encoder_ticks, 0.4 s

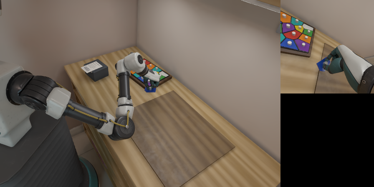R joints 22 52 116 23 -105 62, 465 -489 95, 0 0 -100, 60 -80 0, 2, tips 15 34 125, 16 59 126, 7 44 69, -10 41 61, -21 40 55. Torso joints 233. Base. Camera -313 -639 772, 71 19 -68, 29 -96 4
2301,2635,3367,2307,848,2748,2,15,34,125,16,59,126,7,44,69,-10,41,61,-21,40,55,233,0,0,2048

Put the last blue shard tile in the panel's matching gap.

2289,2655,3378,2323,854,2766,1,16,40,123,16,54,124,7,44,69,-10,41,60,-21,40,55,233,54,8,2138
